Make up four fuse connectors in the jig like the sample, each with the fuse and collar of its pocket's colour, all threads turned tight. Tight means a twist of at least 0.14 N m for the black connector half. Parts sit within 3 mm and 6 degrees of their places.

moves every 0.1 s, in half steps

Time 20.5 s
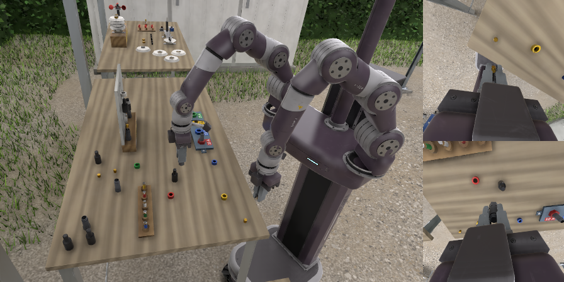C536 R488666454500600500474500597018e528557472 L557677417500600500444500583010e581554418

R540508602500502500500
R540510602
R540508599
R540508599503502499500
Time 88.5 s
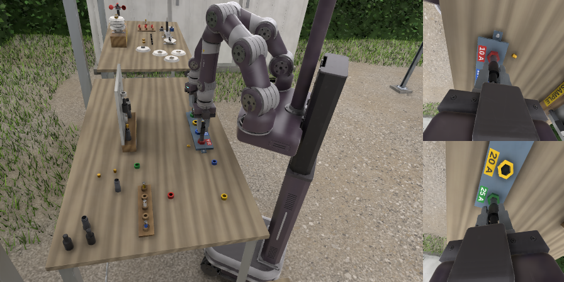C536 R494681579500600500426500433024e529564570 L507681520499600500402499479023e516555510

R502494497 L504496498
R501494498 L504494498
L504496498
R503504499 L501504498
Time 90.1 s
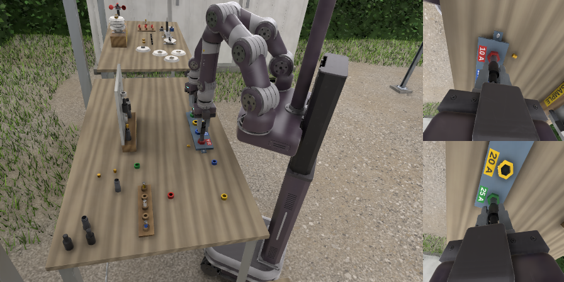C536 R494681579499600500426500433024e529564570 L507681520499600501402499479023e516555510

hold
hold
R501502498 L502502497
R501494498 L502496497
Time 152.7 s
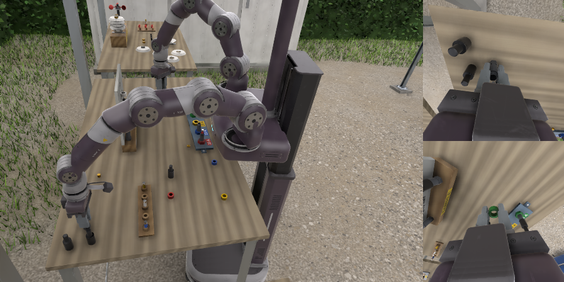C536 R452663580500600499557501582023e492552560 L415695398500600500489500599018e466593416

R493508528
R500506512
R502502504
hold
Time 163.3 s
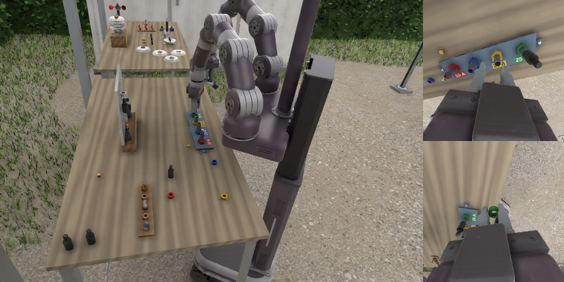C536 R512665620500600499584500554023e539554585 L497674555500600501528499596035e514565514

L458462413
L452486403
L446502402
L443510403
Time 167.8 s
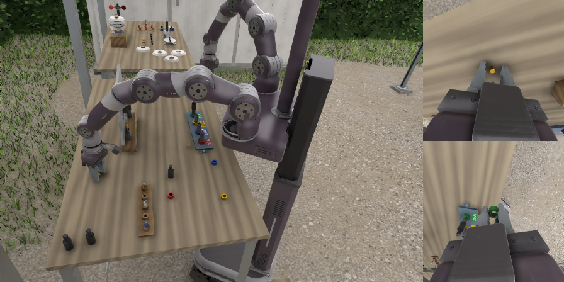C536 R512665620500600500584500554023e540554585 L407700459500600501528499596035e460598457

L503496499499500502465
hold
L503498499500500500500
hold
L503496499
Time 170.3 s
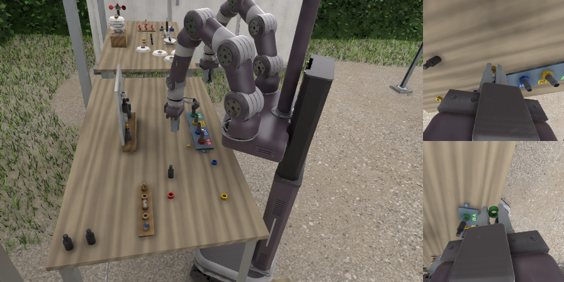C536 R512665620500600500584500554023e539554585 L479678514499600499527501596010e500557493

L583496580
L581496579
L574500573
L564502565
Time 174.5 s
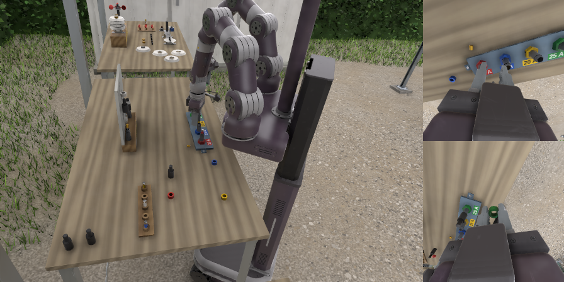C536 R507665608500600500571500570023e537552580 L498677528500600501527499596031e513557503

R466496418500474500500 L460494398
R466498416500474500500 L460502394497500501500
R466500416497472501500 L461504392
R469502422497472501500 L462504390
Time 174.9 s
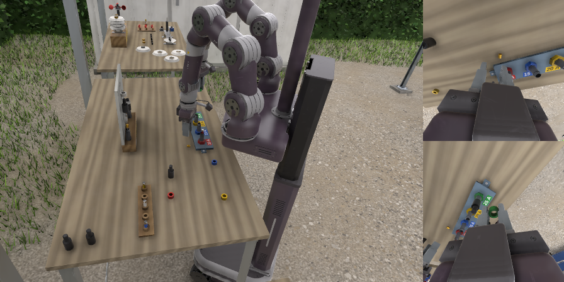C536 R499665591501600500556499583023e533550570 L490678506501600500528499596031e505554491

R472504433499474502500 L463504388
R479506449499474502500 L466504388
R487506462497474501500 L466504388
R494506478498474499500 L467504389
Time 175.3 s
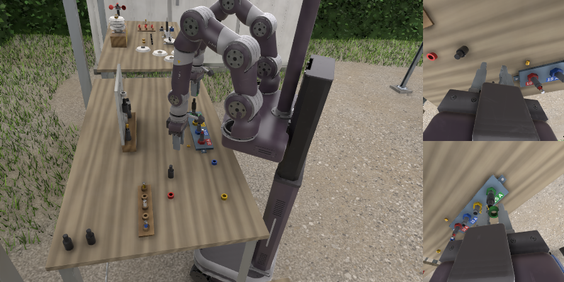C536 R495666581500600500539500592023e529551564 L482679482501600501527499596031e497553477

R498506492500476500500 L467504389
R499504497500484500500 L468504387
R501502498 L471504386
L472504385
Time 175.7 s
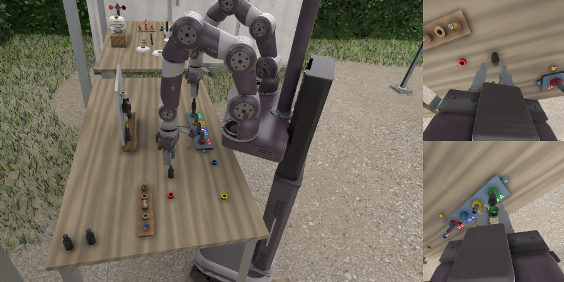C536 R494667580501600500530500596023e528552564 L475680459501600501527499596031e492554460

L474504386
L476504385
L476504385
L476504385
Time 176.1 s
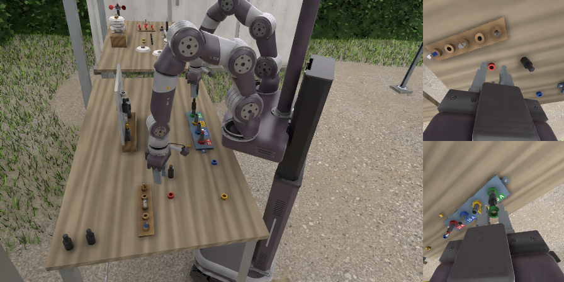C536 R494667580501600500530500595023e528552564 L470681435500600502527498596031e490556443

L478504386
L481504385
L483504386
L484506396
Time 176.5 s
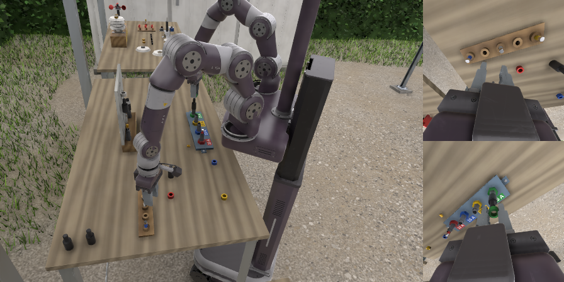C536 R494667580501600500530500595023e528552564 L465682412500600502527498596031e490560428

L487508410
L491508432
L493508452
L497508473
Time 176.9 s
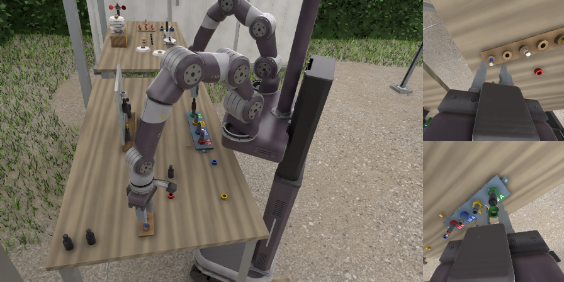C536 R494667580501600500530500595023e528552564 L463684399500600501527499596031e490565419

L499506486
L503504495497500501500
hold
L502498501
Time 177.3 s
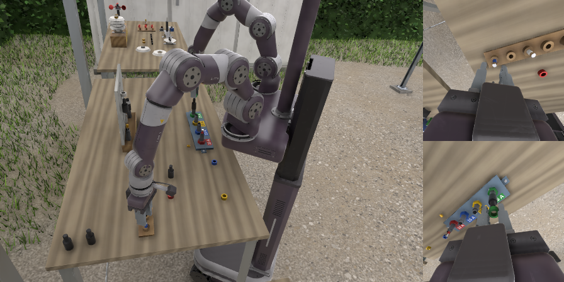C536 R494667580501600500530500595023e528552564 L463686397500600500527500596031e490566418

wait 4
R503498502 L503498502
R505498503
L503496502
L503496502
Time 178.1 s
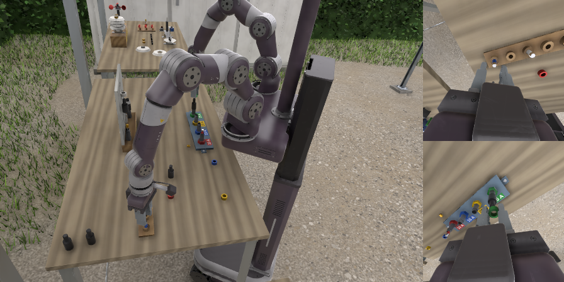C536 R495667580501600500530500595023e528552564 L463685398500600500528500596031e489566418

hold
hold
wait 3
R500502500 L502512504
R498504499 L504528505
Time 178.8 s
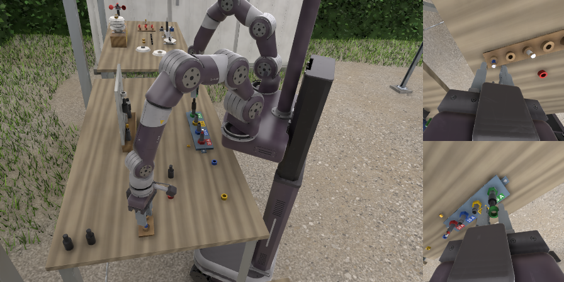C536 R494668580501600500530500595023e528552564 L463688398500600500528500596031e489567418

R499506497 L502536504
R499508497 L502534501
R500514500 L503520502
R502518501 L504506500499500502469
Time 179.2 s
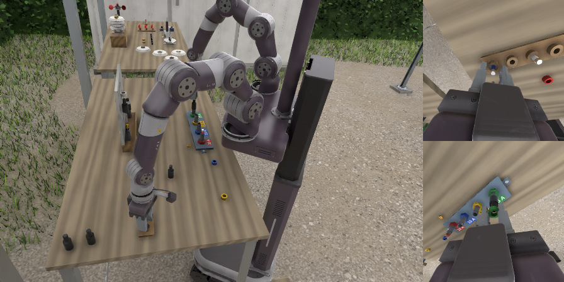C536 R494670579501600500530500595023e526553565 L463694398500600500528500596031e487572416

R503522502
R504522500 L502498501500500500500
R503522499
R502520501
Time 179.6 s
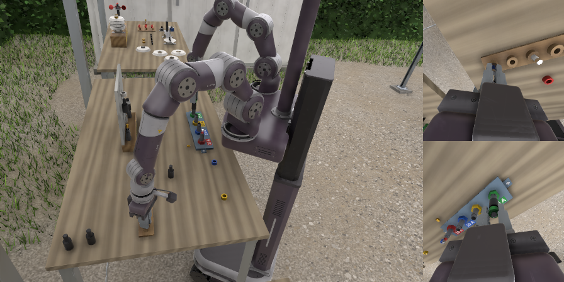C536 R494676579501600500530500595023e524557566 L463694398500600500528500596009e487573416

R502512501
hold
hold
R503500502499500502516 L503480502
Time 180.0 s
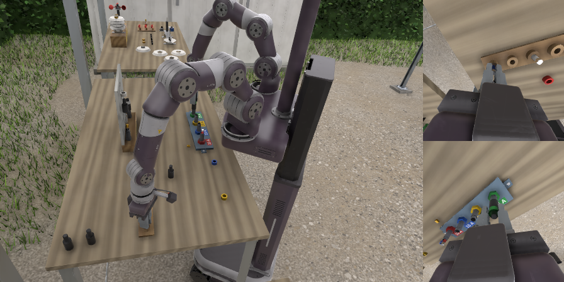C536 R494676579500600500530500595023e523558566 L463693398500600500528500596009e487573416

R503500502499498502500 L504458505
L505440519500498500500
R502496501 L509434540500496500500
R502482501 L513444570500494500500
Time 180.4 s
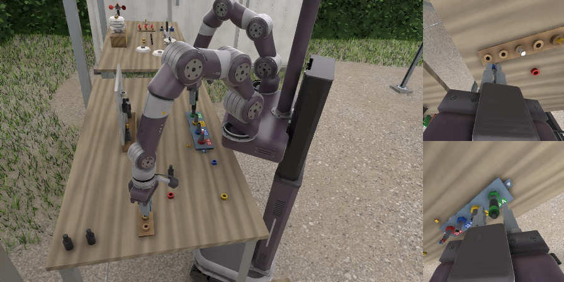C536 R494676579500600500529500596039e523558566 L464681404500600499526501597009e490563421

R502464501 L516460592503494499500
R502442504 L520476606503494499500
R507434511500500500495 L520486609
R521464535500492500500 L522492610502496501500
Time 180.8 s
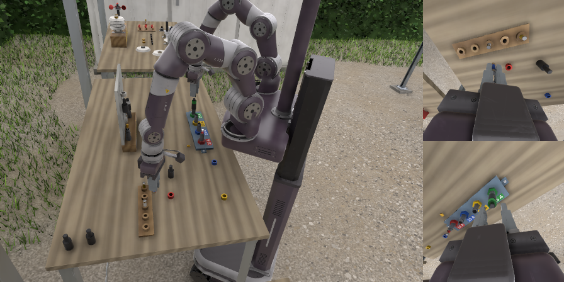C536 R494664581499600500528500596034e529551564 L468677426500600499522501598009e492555435

R532504560500482500500 L524496611503494499500
R536540569500480500500 L526496612503494499500
R534560566500478500500 L526494612503494499500
R529564554500478500500 L527494610502494501500
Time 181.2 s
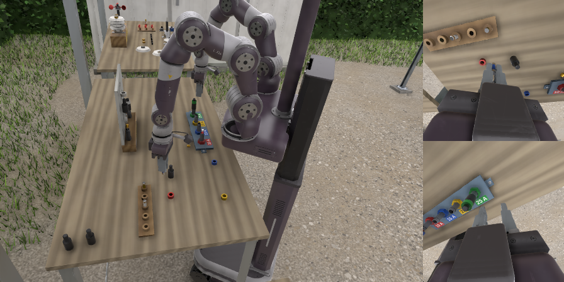C536 R501674595499600499513501599034e530555573 L473676449500600499517501598009e493552449

R524556542500478500500 L529496609503496499500
R517540526502478501500 L532496609503496499500
R510526515502478501500 L533496607503494499500
R506516506503480499500 L533496607503494499500
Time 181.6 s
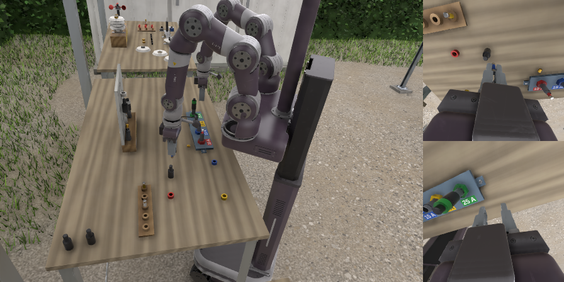C536 R504682601500600500495500600034e528563581 L480675475500600498513502599009e498550469

R503508502503482499500 L533494607503494499500
R501502498500488500500 L535494608503494499500
R501498498 L536496609
L537496607504496498500
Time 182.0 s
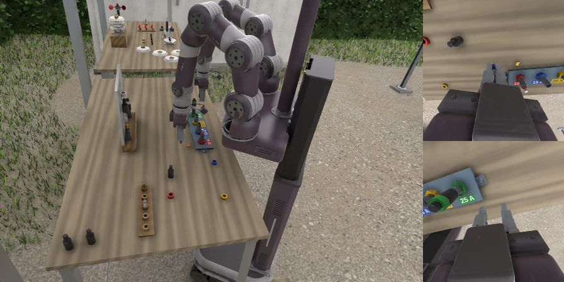C536 R504683601500600500490500599034e528563581 L486674494500600498510502599009e503550480

L538496605504494498500
L539494604503494499500
L542494603503494499500
L542496603503494499500
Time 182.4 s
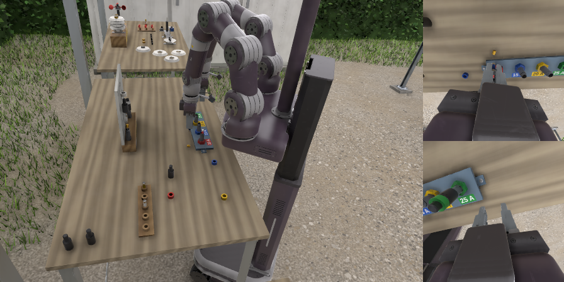C536 R504682601500600500490500599034e528563581 L495673519499600498505502600009e511552495

L543498601503494499500
L539500592
L535502580504496498500
L527506562503494499500
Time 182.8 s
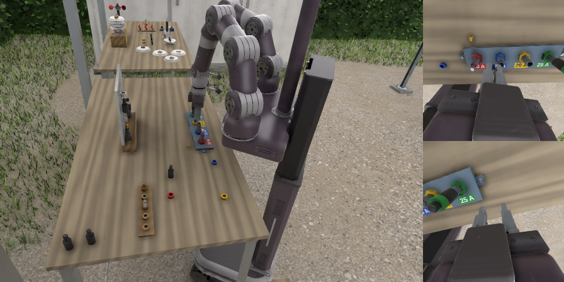C536 R504683601500600500490500600034e528563581 L501674535500600499502501600009e515555502

L520510542503494499500
L510510522503494499500
L505510507501494498500
hold
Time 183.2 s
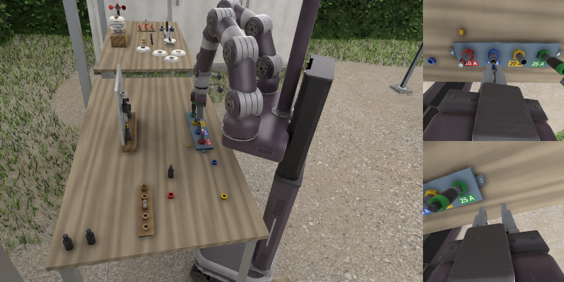C536 R504683601500600500490500600034e528563581 L503676540500600500498500600009e517558506

L503502499
hold
hold
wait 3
R499498495 L499500495
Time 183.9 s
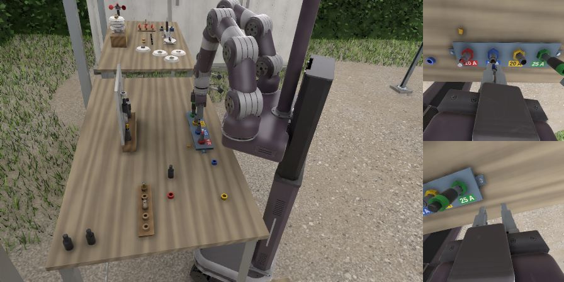C536 R504683601500600499490500600034e528563581 L503676540501600500498500600009e517559507

hold
L500498496
hold
hold
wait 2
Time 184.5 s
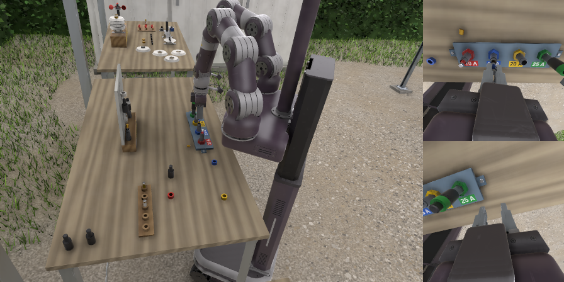C536 R504683600500600499490501600034e528563581 L503676539501600500498500600009e516558507

hold
L502504497
L503510499
L503516499
L501518498
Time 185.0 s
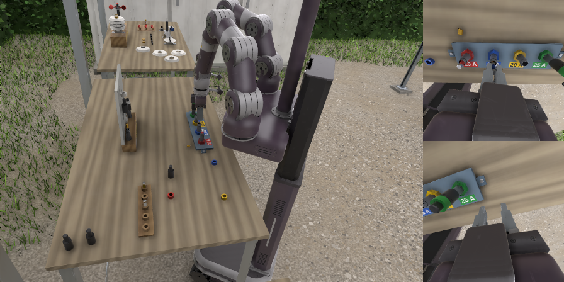C536 R504683600500600499490500600034e528563581 L503679540501600499498501600009e516560508

L501518498502500501500
L501518498
L502518497
L502516497
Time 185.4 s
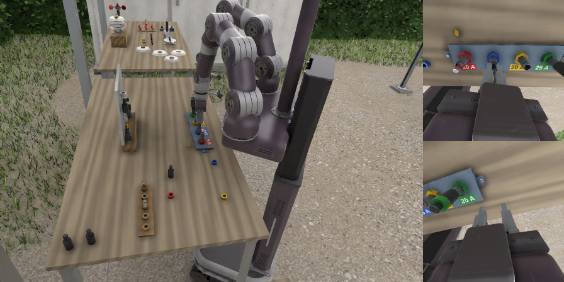C536 R504683600500600499490500600034e528563581 L503683540500600500498500600009e515563510

hold
L501502498
hold
hold
L499502497500500500516
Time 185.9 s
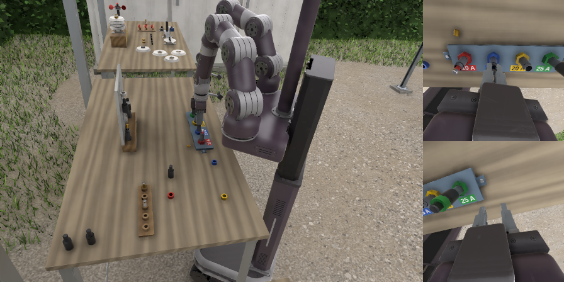C536 R504683600500600499490500600034e528563581 L503684539500600500498500600009e515564510

L499498497500500500538
L499482497501500503500
L499460495500500504500
L488446477500498504500
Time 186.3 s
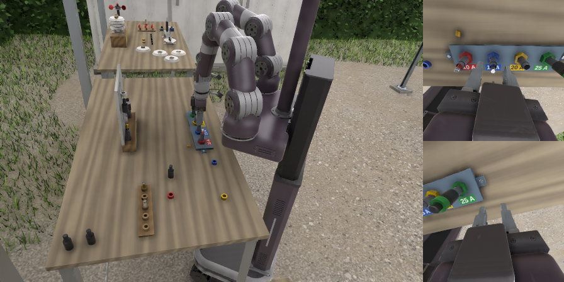C536 R504683600500600499490501600034e528563581 L503680539499600500498500600047e516561508

L471442458500498504500
L452456435500500504500
L439474418500500504500
L435490409500498504500
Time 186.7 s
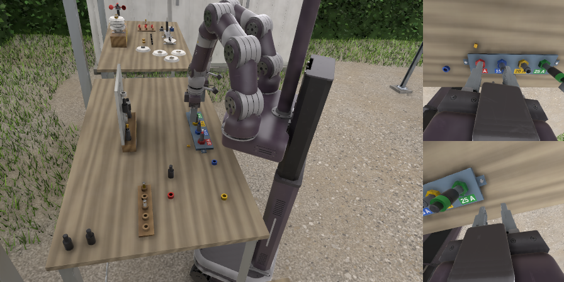C536 R504683600500600499490501599034e528563581 L494671527496600501497499600047e513552497

L434498406499498506500
L435502405
L436504403497500505500
L436504403497500505500
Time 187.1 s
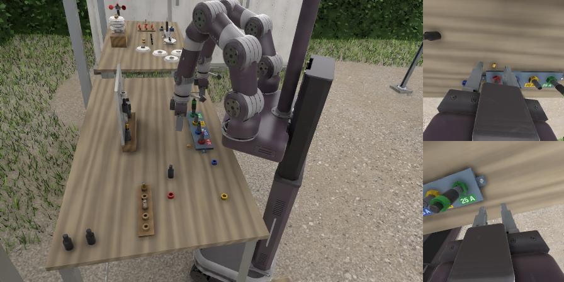C536 R504683600500600499490501600034e528563581 L480671508493600501497499600047e505550487

L437504406499500506500
L438504404499498506500
L436504403497498505500
L437504401497500505500
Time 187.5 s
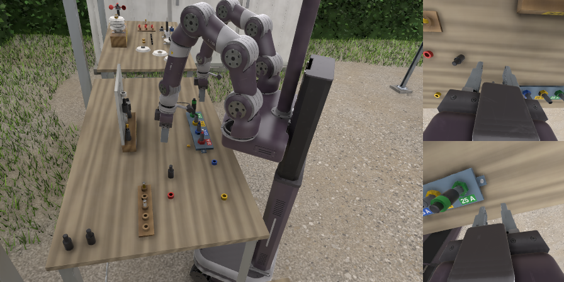C536 R504683600500600499490500600034e528563581 L466673488490599501496499600047e496551476

Re501500498 L439504402497500505500e458504445
Re502502497 L439502402499498506500e459504444
L440502401499498506500
L440502401499498506500
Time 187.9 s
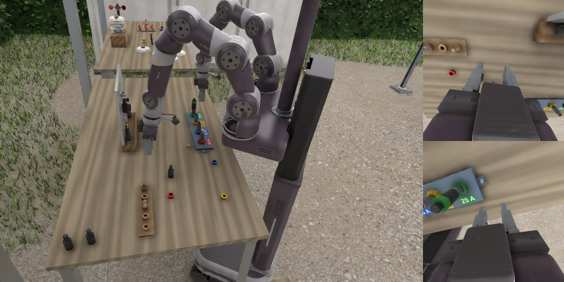C536 R504683600500600499490501600034e528563580 L453674468487599500495499600047e487552464

L440502401497500505500
L442502400497500505500
L443502398499498506500
L445504399499498506500
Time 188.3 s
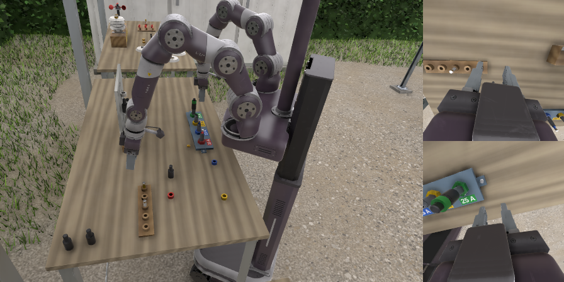C536 R504683600500600500490500600034e528563580 L441675448484599500495499600047e482555450

L445504399497500505500
L446504397497500505500
L448504398499498506500
L447502400499498506500
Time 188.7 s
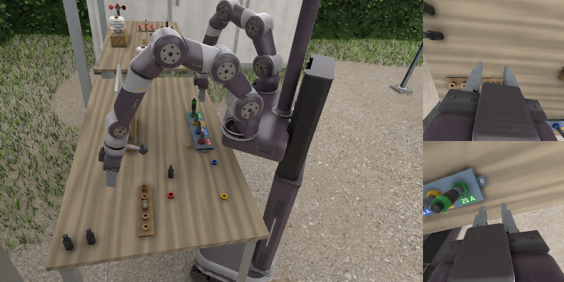C536 R504682600500600500490500600034e528563580 L429676426480598500494499600047e478562438

R503498499 L450502399497500505500
L450502399497500505500
L450504399499498506500
L451504398499498506500
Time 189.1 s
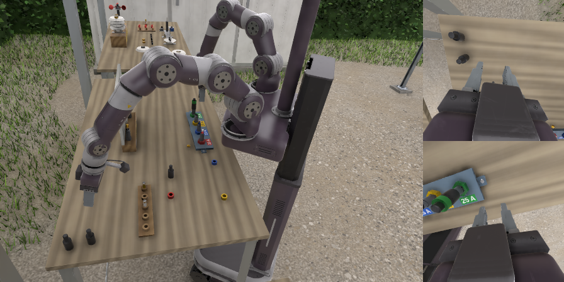C536 R504682600500600500490500600034e528563580 L416677403477597499494499600047e475574423

L452504399
L458506409497498505500
L464508422498498508500
L472510440
